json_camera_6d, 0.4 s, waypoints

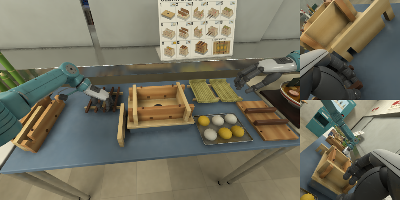R 340 -45 458, -41 62 67, -91 -35 -22, 30, tips 15 24 125, 24 70 126, 6 69 126. L -222 43 629, 0 71 70, -100 2 -2, 8, tips 15 -35 124, 24 -57 125, 6 -58 125. Base. Head -5 45. Camera 497, 0 -71 -70
{"right": {"position": [0.340, -0.045, 0.458], "rotation": [-0.098, 0.701, -0.706, -0.909, -0.352, -0.224], "gripper": 0.030, "thumb": [0.015, 0.024, 0.125], "index": [0.024, 0.070, 0.126], "middle": [0.006, 0.069, 0.126]}, "left": {"position": [-0.222, 0.043, 0.629], "rotation": [0.024, 0.702, -0.712, -1.000, 0.017, -0.017], "gripper": 0.008, "thumb": [0.015, -0.035, 0.124], "index": [0.024, -0.057, 0.125], "middle": [0.006, -0.058, 0.125]}, "base": [0.000, 0.000, 0.000], "head": [-0.095, 0.778]}

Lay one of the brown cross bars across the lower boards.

{"right": {"position": [0.340, -0.045, 0.458], "rotation": [-0.112, 0.697, -0.708, -0.908, -0.361, -0.212], "gripper": 0.030, "thumb": [0.016, 0.023, 0.125], "index": [0.024, 0.070, 0.126], "middle": [0.006, 0.069, 0.126]}, "left": {"position": [-0.221, 0.025, 0.600], "rotation": [0.027, 0.703, -0.711, -1.000, 0.020, -0.018], "gripper": 0.000, "thumb": [0.016, -0.048, 0.120], "index": [0.022, -0.049, 0.123], "middle": [0.006, -0.052, 0.123]}, "base": [0.000, 0.001, 0.000], "head": [-0.112, 0.787]}
